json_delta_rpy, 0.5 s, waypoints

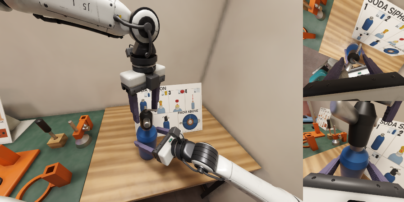R 416 133 128, 35 83 -44, 92 -39 0, 93. L 411 121 280, 0 0 -100, 86 -52 0, 76. Base. Camera 153 24 541, 77 23 -60, 28 -96 0

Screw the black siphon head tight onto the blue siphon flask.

{"right": {"position": {"x": 0.0, "y": -0.1, "z": -3.0}, "rotation": {"roll": -0.3, "pitch": 0.1, "yaw": 0.0}, "grip": 0.65}, "left": {"position": {"x": 0.2, "y": 0.2, "z": -38.2}, "rotation": {"roll": 0.1, "pitch": 0.1, "yaw": -0.3}, "grip": 0.31}}
